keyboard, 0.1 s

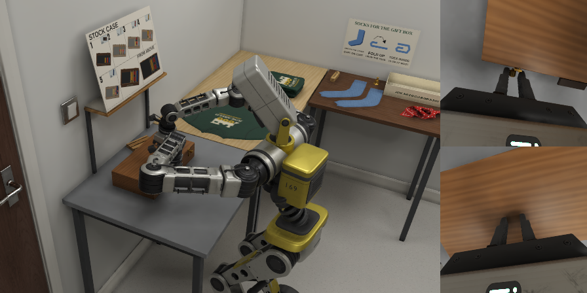R -189 1108 1617, -19 98 8, 42 0 91, 26. L -154 1133 1457, -21 97 9, 41 0 91, 19. Base. Camera 1199, 3 55 84, 100 -6 0

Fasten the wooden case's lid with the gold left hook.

L> w1 x1
